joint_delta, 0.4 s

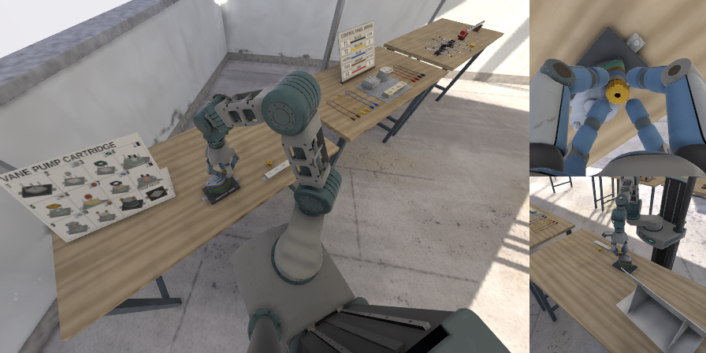R joints 45 -81 19 106 0 55 -155, 479 103 111, 0 0 -100, -98 -20 0, 34, tips 0 -27 158, 27 0 157, 0 27 158, -27 0 157. Torso joints 578. Base. Camera 5 133 718, 51 -23 -83, -41 -91 0

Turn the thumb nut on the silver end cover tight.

R500501500501500500379499t500500500i500500500m500500500r500500500 B500500500
